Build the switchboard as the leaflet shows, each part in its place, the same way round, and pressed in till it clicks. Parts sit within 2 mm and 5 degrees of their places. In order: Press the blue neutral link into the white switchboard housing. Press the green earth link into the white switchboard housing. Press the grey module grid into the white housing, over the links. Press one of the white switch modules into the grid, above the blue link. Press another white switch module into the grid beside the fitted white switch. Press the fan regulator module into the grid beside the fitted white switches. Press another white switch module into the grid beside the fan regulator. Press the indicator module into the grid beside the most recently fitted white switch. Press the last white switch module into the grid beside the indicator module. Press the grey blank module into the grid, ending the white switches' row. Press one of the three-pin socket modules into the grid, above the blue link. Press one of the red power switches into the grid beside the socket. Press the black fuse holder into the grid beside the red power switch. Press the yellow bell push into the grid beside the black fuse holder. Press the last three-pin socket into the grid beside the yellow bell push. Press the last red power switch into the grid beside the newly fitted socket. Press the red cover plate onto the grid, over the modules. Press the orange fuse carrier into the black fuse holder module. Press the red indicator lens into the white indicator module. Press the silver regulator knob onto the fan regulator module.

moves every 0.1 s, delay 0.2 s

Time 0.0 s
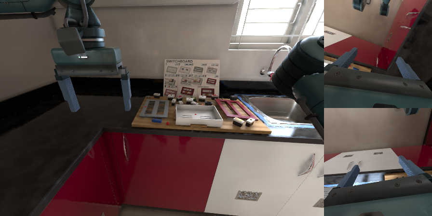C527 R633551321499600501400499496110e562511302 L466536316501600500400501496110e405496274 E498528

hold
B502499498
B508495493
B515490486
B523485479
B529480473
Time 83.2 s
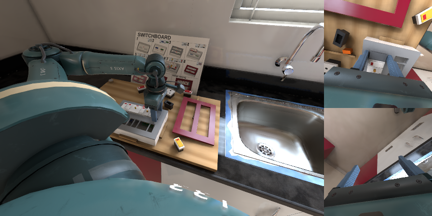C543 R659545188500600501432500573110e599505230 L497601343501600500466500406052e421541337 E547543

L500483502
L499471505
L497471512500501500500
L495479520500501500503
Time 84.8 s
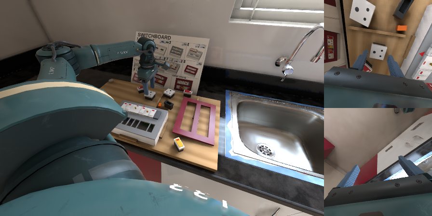C543 R659545188500600501432499573110e599505230 L486600388501600499459500409055e427542340 E547543

L501510499
L500519499
L500515499
L500506500500500500478
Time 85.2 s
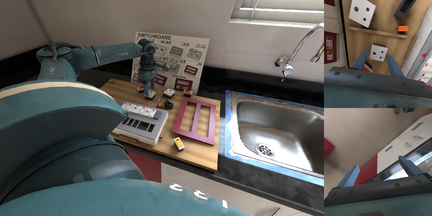C543 R659545188500600501432499573110e599505230 L486603388501600500459500409055e427542340 E547543

hold
hold
hold
L500497499
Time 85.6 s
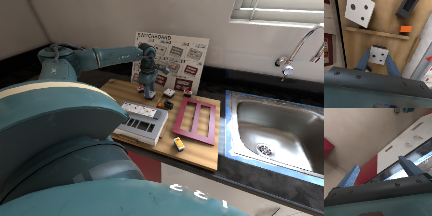C543 R659545188500600501432499573110e599505230 L486606388501600500459500409044e427543341 E547543

L499483498
L497469496
L493467490
L489472482500499500500
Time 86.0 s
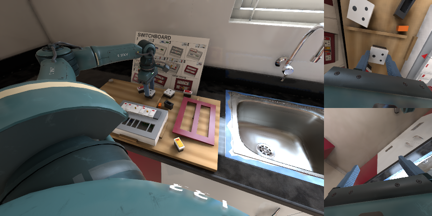C543 R659545188500600501432499573110e599505230 L486601387501600500459501409044e426542340 E547543

L484479474500498500500
L480486467
L475492459499498500500
L472496454499497500500
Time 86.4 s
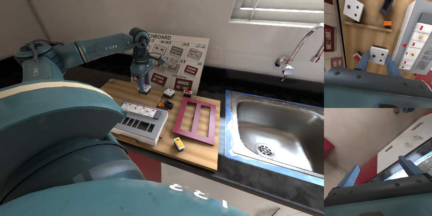C543 R659545188500600501432499573110e599505230 L480590378501600501460501408044e419539335 E547543

L470498452e466495461
L470499451499498500500e468499457
L471500453499497500500
L474502457
